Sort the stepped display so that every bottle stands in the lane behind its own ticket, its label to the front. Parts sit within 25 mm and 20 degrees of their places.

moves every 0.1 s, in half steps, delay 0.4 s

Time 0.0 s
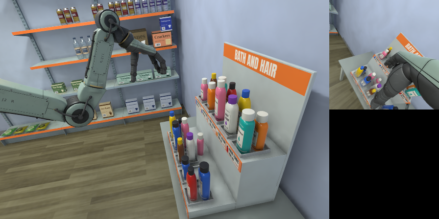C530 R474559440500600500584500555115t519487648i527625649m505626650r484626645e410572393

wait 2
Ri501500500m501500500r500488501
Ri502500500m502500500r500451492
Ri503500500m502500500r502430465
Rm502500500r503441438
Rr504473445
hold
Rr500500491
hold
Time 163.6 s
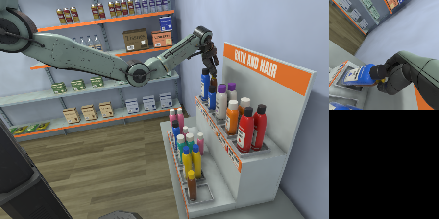C530 R561585490537593495512500599022t519535649i531576651m508576650r487549580e465553429

Rt505535487i498483494m499487493r500500496
Rt505538485i497481493m499484493
Ri497480493r500500497
Rr500500497
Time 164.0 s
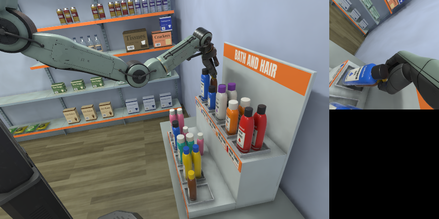C530 R561585490537593495512500599018t519535649i531573650m508572649r487549579e465553429

R500500500500500500500r500500497
R500492500t505535486i496481493r500500497
R500480500t505533487i496482493m500486493r500501497
R504456496t505532488r500501497
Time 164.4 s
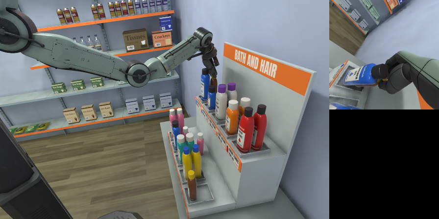C530 R561585490537593495512500599016t519537648i532573650m508571650r487549574e465553429

R507434493t505531488i497483493m499487493r500501497
R510414481500500498500t504530489m499487494
R511406469i497483494r500501498
R506402458502502498500
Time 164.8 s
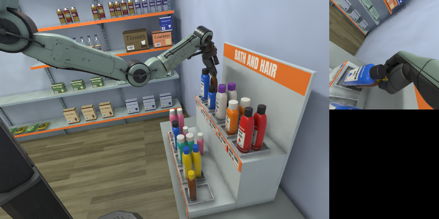C530 R561581490537593495512500599016t519537648i531573650m509571650r487550570e466551429

R497406447t504531488r499502499
R484420440
R470436435
R455458427t504530489
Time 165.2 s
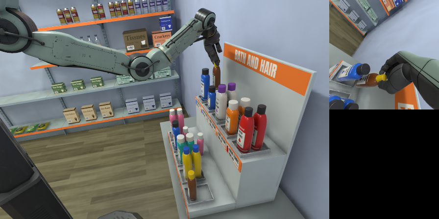C530 R563562484538592496513499599016t519537648i531573650m509571650r487551568e470545427

R444478418500500504500
R436498413499500506500t504529489
R436514413499502508500
R442532416
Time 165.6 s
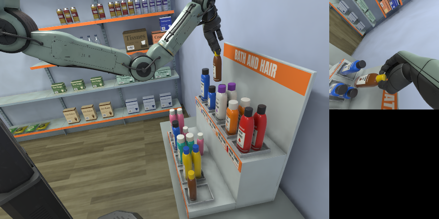C530 R558547469539592496513498599016t519537648i531573651m509572650r486552567e472546421

R452548417
R464564420498498504500
R476572421
R484576422
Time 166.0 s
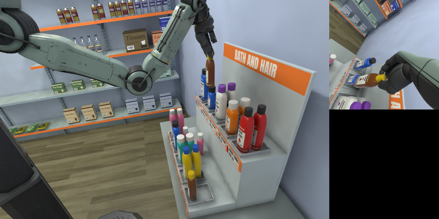C530 R544549450536593496514499599016t519537648i531573650m509571650r486552567e467558410

R490578421
R492578423500500500500
R493576425
R493576425
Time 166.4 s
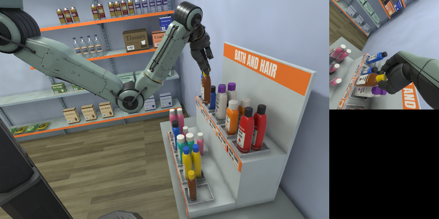C530 R539564433535593496513499599016t519537648i531573650m509571650r486552567e459570399

R495576425
R493578425498500500500
R493578425
R491578427
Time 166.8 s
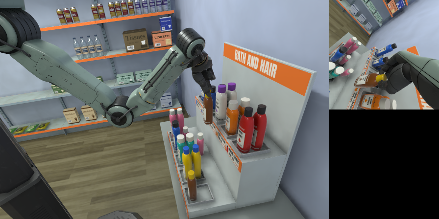C530 R538582416536593496513499599016t519537648i531573650m509571650r486552567e449578390

R489576429
R481578430
R474578433
R468580439t505529489m498488494
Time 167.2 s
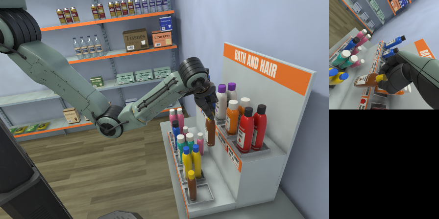C530 R537599399536593496513499599016t519537648i531573650m509571650r486552567e442583384

R463578444500500500500
R466568456
R473556467500500502500
R482538478
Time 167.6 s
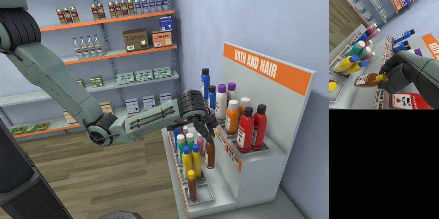C530 R532617384536593496513499599016t519537648i531573651m508571650r486552567e434587379

R491524489t505530489i496482493
R496510496
hold
hold
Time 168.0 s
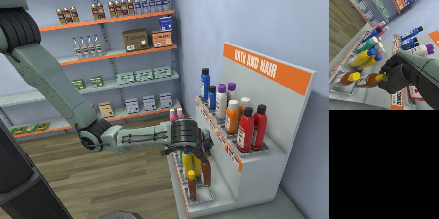C530 R526630376535594497512499599016t519538648i532573651m507571649r486552567e428590377

Rt505531488i497480492m501488494
R498500500
R496506498
R495516493500500502500
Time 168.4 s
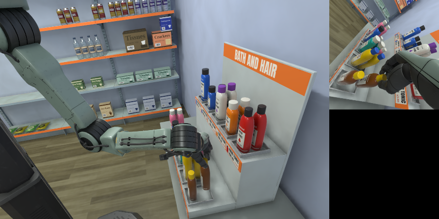C530 R525632375535594497512499599016t519538648i530574651m507571649r486552567e427590377

R495532491502498504500
R495542493503498506500
R498542496502500504500
R500538498
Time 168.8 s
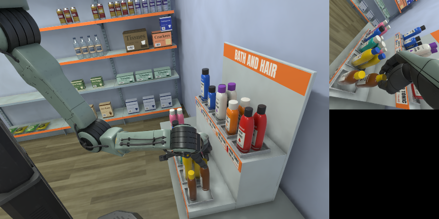C530 R525634375534594496512499599016t520537648i531574650m508571649r486552567e427590377

R498528502
R498520502
R498510500
hold
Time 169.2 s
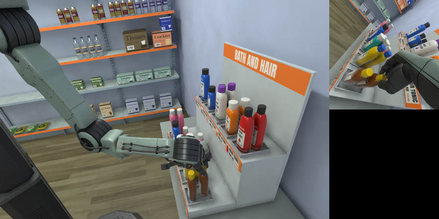C530 R524643374531595498512498599016t520537648i531574650m508571649r486552567e428590376

hold
hold
Rt502516496i498490497m499494498
R500502500t500499500i500499500m500499500
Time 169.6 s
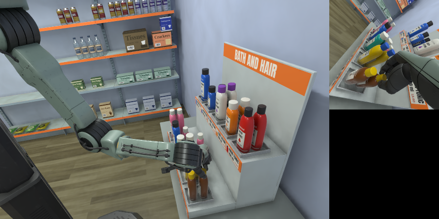C530 R524645374532595498512498599016t520537648i531574650m508571649r486552567e428590376

Ri500501500m500501500
R500500500
R500488500t500500499i500501500m500501500
R498472502i500501500m500501500
R492448515500502500500t500496500i499505500m500505500r500500501
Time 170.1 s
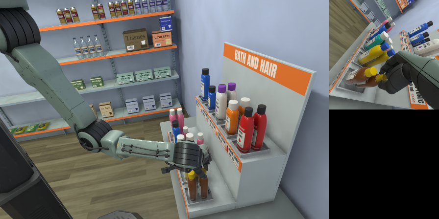C530 R524645374532595498512498599018t519535649i531574651m508571650r486552567e428590376

R483432532502504502500t500493500i499508499m500509500r500498505
R474430556501504506500t500491500i500510499m500512500r500499506
R468438575501506508500t500490500i500510499m500512500r500499506
R469454591501508508500t500490500i500510500m500512500r501499506
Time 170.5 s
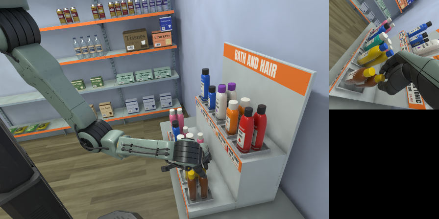C530 R524641374531595498512498599021t520535648i531576651m508573650r486552567e427590377

R470470600501508508500r501498505
R472484604503506506500r501498504
R472492604503506506500
R471496606501508506500
